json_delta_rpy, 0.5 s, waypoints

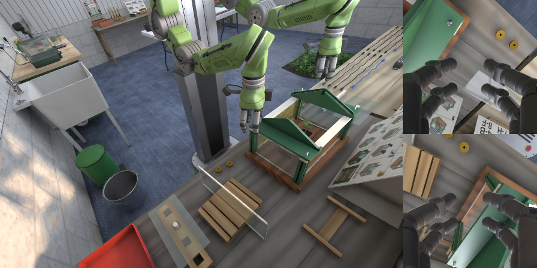R 446 -202 238, 0 0 -100, -50 86 0, 32, tips 18 -24 146, 18 24 147, -18 24 147, -18 -24 147. L 450 210 240, 0 1 -100, -57 82 0, 32, tips 18 24 147, 18 -24 147, -18 -24 147, -18 24 147. Base. Camera 753 -567 661, -64 36 -68, 61 78 -17

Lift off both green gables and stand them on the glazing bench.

{"right": {"position": {"x": 57.1, "y": 74.6, "z": 39.4}, "rotation": {"roll": 0.1, "pitch": 0.1, "yaw": -25.0}, "thumb": {"thumb_x": 0.0, "thumb_y": -0.1, "thumb_z": 0.0}, "index": {"index_x": 0.0, "index_y": 0.1, "index_z": -0.1}, "middle": {"middle_x": 0.0, "middle_y": 0.1, "middle_z": -0.1}, "ring": {"ring_x": 0.0, "ring_y": -0.1, "ring_z": 0.0}}, "left": {"position": {"x": 54.8, "y": -84.4, "z": 38.3}, "rotation": {"roll": -0.6, "pitch": 0.1, "yaw": -28.5}, "thumb": {"thumb_x": 0.0, "thumb_y": 0.1, "thumb_z": 0.0}, "index": {"index_x": 0.0, "index_y": -0.1, "index_z": -0.1}, "middle": {"middle_x": 0.0, "middle_y": -0.1, "middle_z": -0.1}, "ring": {"ring_x": 0.0, "ring_y": 0.1, "ring_z": -0.1}}, "base": {"forward": 0.1, "left": 0.1, "turn_left": 0.0}}
